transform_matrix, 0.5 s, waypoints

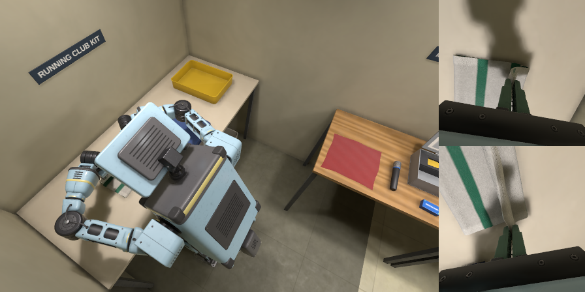R 597 -126 104, 13 -1 -99, 99 -1 13, 4. L 592 132 106, 14 8 -99, 99 0 14, 4. Base. Camera -224 267 1204, 28 -48 -83, -86 -50 0
right matrix: 0.008 0.991 0.134 0.597 1.000 -0.007 -0.008 -0.126 -0.007 0.134 -0.991 0.104; gripper: 0.004
left matrix: -0.010 0.990 0.142 0.592 0.997 -0.001 0.079 0.132 0.079 0.142 -0.987 0.106; gripper: 0.004
base: 0.000 0.000 0.000

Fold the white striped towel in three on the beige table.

right matrix: 0.009 0.991 0.132 0.600 1.000 -0.008 -0.008 -0.126 -0.007 0.132 -0.991 0.103
left matrix: -0.011 0.990 0.139 0.594 0.997 -0.001 0.080 0.132 0.079 0.140 -0.987 0.104; gripper: 0.003
base: -0.009 0.000 0.000
